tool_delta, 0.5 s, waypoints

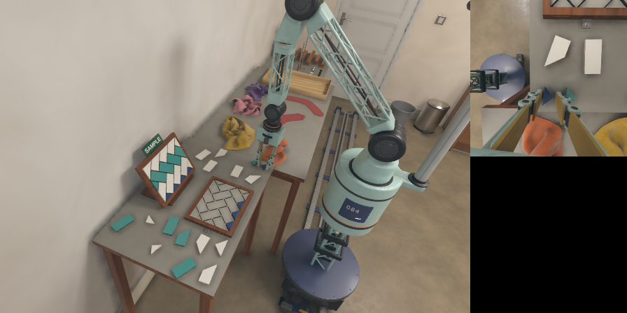R 262 1054 1202, 0 100 0, -87 0 49, 38. Base. Camera 1084, 6 65 76, 100 -10 0

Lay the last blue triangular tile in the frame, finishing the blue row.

R500501500500500499481 B499500500
